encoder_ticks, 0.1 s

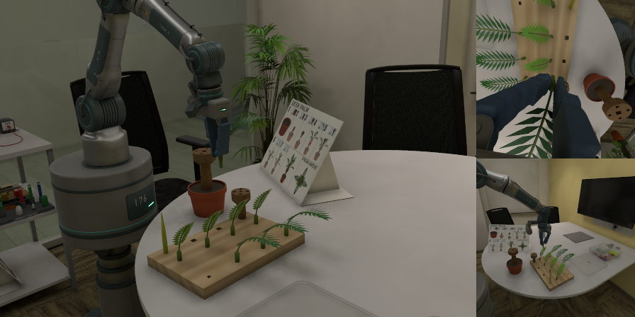R joints 16 22 100 4 56 -77, 551 -133 267, 4 5 -100, -85 52 -1, 11. Torso joints 145. Base. Camera 1189 -1202 652, -45 84 -31, 89 46 -5
2228,2298,3189,2093,2685,1176,11,145,0,0,2048

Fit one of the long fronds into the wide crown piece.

2182,2241,3262,2102,2684,1046,0,145,0,0,2048
